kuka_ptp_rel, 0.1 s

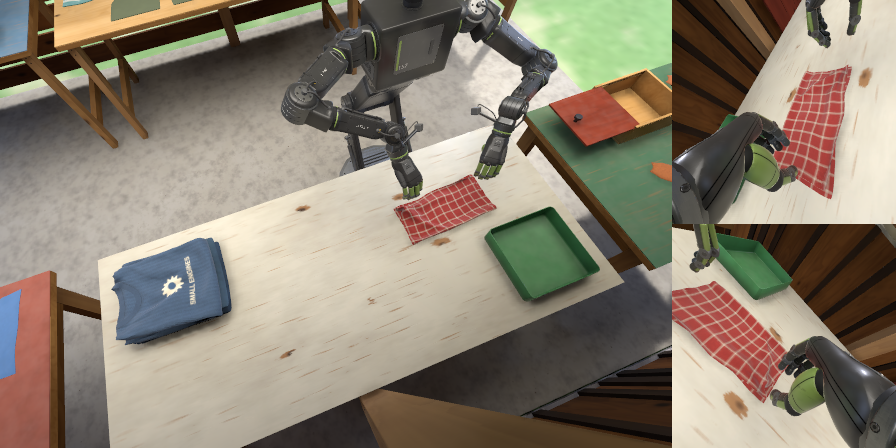R joints 105 51 -124 124 45 -51 78, 453 -168 132, 0 0 -100, 97 25 1, 32, tips 15 23 124, 21 70 125, 4 70 125, -13 70 122, -28 72 109. L joints 56 44 -63 112 56 -64 19, 476 101 125, 1 -1 -100, -74 68 -2, 31, tips 15 -23 124, 21 -70 125, 4 -70 125, -13 -70 122, -28 -72 109. Torso joints 442. Base. Camera 953 -585 1138, -42 12 -90, 36 93 -4

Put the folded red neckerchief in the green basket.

R: PTP_REL {A1 0.78, A2 0.10, A3 -0.59, A4 -0.81, A5 2.08, A6 2.88, A7 -4.64}
L: PTP_REL {A1 1.08, A2 -1.19, A3 -0.20, A4 -2.24, A5 2.04, A6 -0.19, A7 -3.05}
L: GRIP(31.5)
